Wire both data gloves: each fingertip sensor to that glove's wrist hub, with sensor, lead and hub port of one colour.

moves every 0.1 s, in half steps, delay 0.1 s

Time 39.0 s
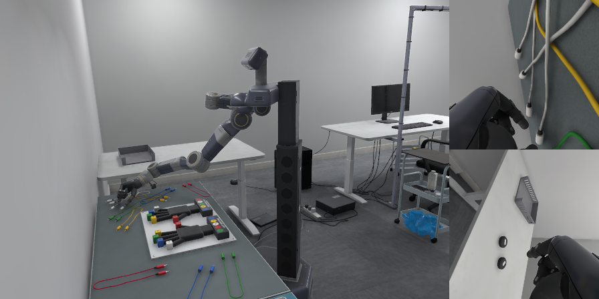C514 R515591817503577564400500504072t515488623i515606624m506543574r490540566l479539560e477548749 L361663638483556419598502481012t515472624i515433626m506456574r490460566l478461559e461611637

L500518497
L503512500
L504508499
L503506497
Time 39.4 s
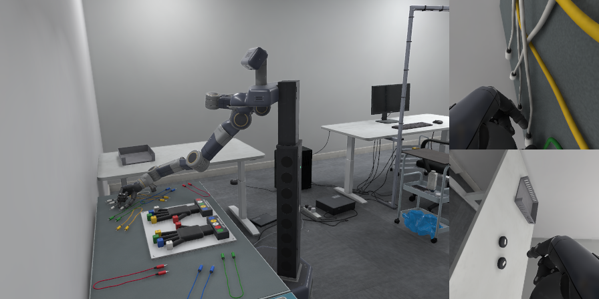C514 R515591817503577564400500504072t515488623i515606624m506543574r490540566l479539560e477548749 L360667638483556419598502481012t514472624i515433626m506456574r490460566l478461559e460610639

Lt502497500i501505499m500500499
Lt503491498i502511497m500500497r500500498l501500498
Lt503485496i503517495r500500497
L504506499m500500497l501499497
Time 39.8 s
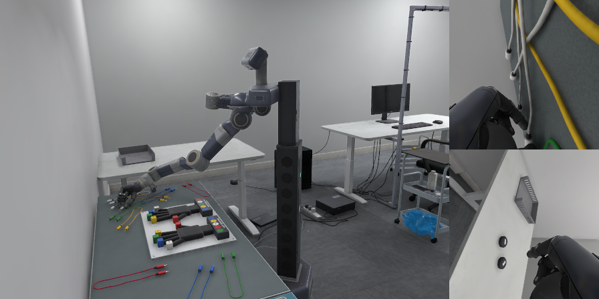C514 R515591817503577564400500504072t515488623i515606624m506543574r490540566l479539560e477548749 L360667638482556419598503481007t514468623i515437625m506456573r490460565l479461558e460610640

L509510498m500500497r500500497
L510512496i502511497m500500497r500500497l500500498
L510512496501500499500m500500497r500500497l500500498
Li502512496m500500497r500500497l500500498
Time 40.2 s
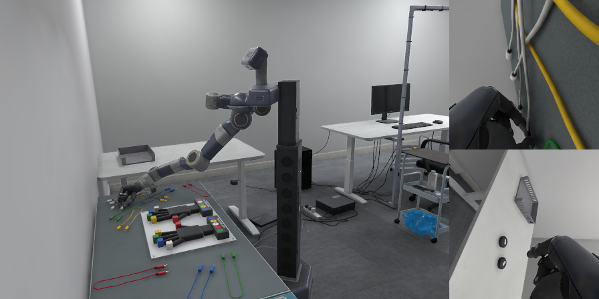C514 R515591817503577564400500504072t515488623i515606624m506543574r490540566l479539560e477548749 L360667638482555419598504480000t515462621i516440624m506456569r490460561l479460555e460610640

Lt501494499i502513496m500500497l500499498
Li502514496m500500497r500499497l500499498
Lm500500497l500499498
Lt501493498i502515495l500499498
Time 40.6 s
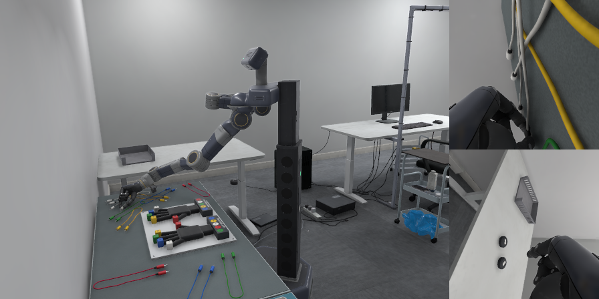C514 R515591817503577564400500504072t515488623i515606624m506543574r490540566l479539560e477548749 L360667638481555419598504480000t515461622i516440625m507456565r490459558l479459553e461611639

Li503515495m500499498r499499499
hold
Li503516495r499499499
Lt502493498i503516494r500498499
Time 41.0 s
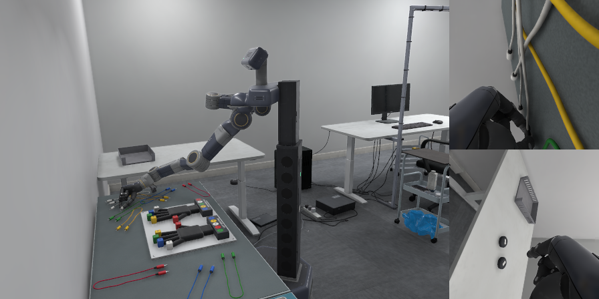C514 R515591817503577564400500504072t515488623i515606624m506543574r490540566l479539560e477548749 L360667638481555419598504480000t515461622i516440625m507455563r490459557l478458551e461611639

L501500499500500500500t502492498
Li503516494
Lt501490497
hold
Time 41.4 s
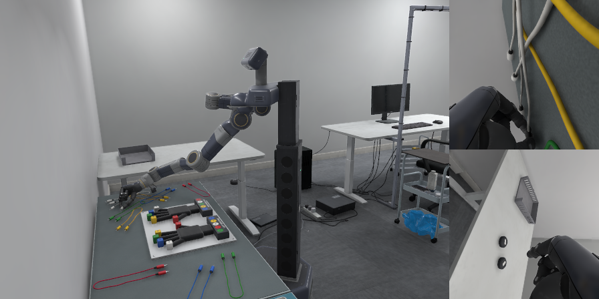C514 R515591817503577564400500504072t515488623i515606624m506543574r490540566l479539560e477548749 L360667638481555419598504480000t515463623i516443625m507455563r490457556l478458551e461611639

Li502513495
L503498500500500500500
hold
hold
